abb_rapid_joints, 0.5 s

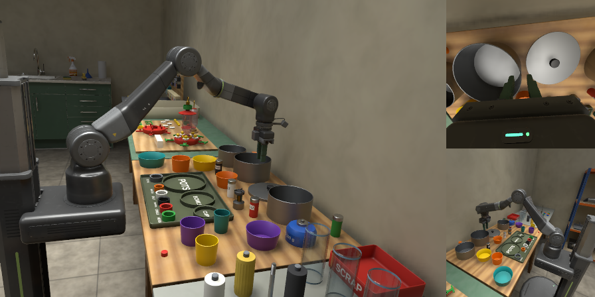R joints -13 56 50 0 74 13, 723 81 116, 0 0 -100, -1 -100 0, 26. Torso joints 480. Base. Camera 142 -1135 533, 31 91 -28, 95 -30 6
MoveAbsJ [-12.5,56.5,49.7,0.1,73.7,13.1], vmax, fine, tool0;
g_MoveTo 26.2;
Set_torso [480.1];
Set_base [0.0,0.0,0.0];

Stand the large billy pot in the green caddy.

MoveAbsJ [-12.6,58.1,51.6,0.1,70.3,13.1], vmax, fine, tool0;
Set_base [0.0,0.2,0.0];
